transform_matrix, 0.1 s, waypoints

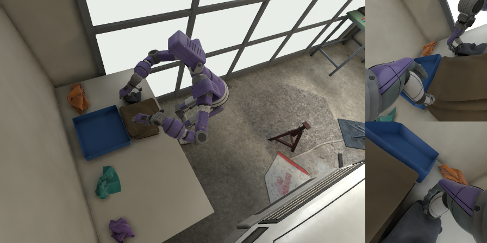R 609 -28 35, -1 0 -100, 97 26 -1, 2, tips 16 42 122, 22 59 125, 4 60 124, -13 56 122. L 526 265 164, 15 -8 -99, -85 50 -17, 51, tips 15 -14 124, 21 -80 126, 4 -80 126, -12 -81 122. Base. Camera 562 938 1469, -22 -43 -87, -97 21 15
right matrix: -0.258 0.966 -0.014 0.609 0.966 0.258 -0.003 -0.028 0.001 -0.014 -1.000 0.035; gripper: 0.002; thumb: 0.016 0.042 0.122; index: 0.022 0.059 0.125; middle: 0.004 0.060 0.124; ring: -0.013 0.056 0.122
left matrix: -0.506 -0.850 0.148 0.526 -0.863 0.499 -0.083 0.265 -0.003 -0.170 -0.985 0.164; gripper: 0.051; thumb: 0.015 -0.014 0.124; index: 0.021 -0.080 0.126; middle: 0.004 -0.080 0.126; ring: -0.012 -0.081 0.122
base: 0.000 0.000 0.000

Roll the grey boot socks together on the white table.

right matrix: -0.259 0.966 -0.007 0.609 0.966 0.259 -0.001 -0.028 0.001 -0.007 -1.000 0.048; gripper: 0.000; thumb: 0.018 0.059 0.115; index: 0.021 0.046 0.120; middle: 0.005 0.055 0.122
left matrix: -0.498 -0.853 0.154 0.527 -0.867 0.491 -0.085 0.265 -0.003 -0.175 -0.984 0.164; thumb: 0.015 -0.013 0.124; middle: 0.004 -0.079 0.125; ring: -0.012 -0.080 0.122
